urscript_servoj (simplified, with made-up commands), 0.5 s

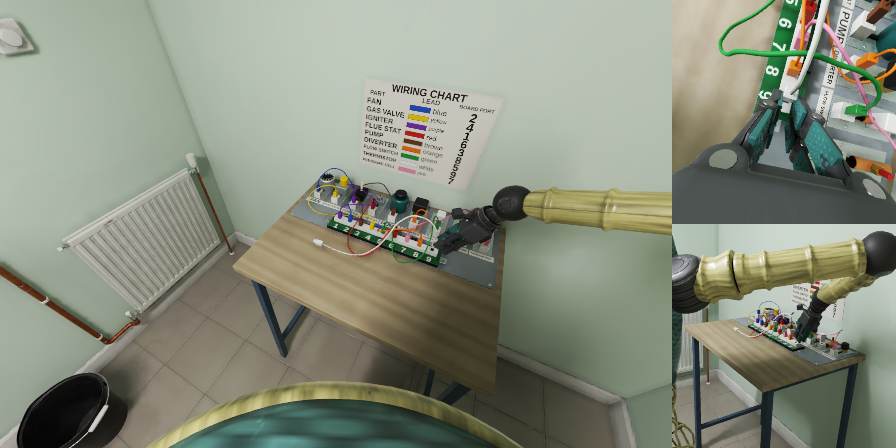R joints 123 63 36 113 -67 -38 -34, 688 -318 72, 19 43 -88, 90 -43 -2, 15. Torso joints 682. Base. Camera 133 1 685, 72 2 -69, 3 -100 0
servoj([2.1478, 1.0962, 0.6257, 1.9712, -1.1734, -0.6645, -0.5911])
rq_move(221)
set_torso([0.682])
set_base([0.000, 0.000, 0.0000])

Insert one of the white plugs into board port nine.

servoj([2.1211, 1.0845, 0.6155, 1.9636, -1.1818, -0.6309, -0.5962])
rq_move(238)
set_base([0.000, 0.000, 0.0002])
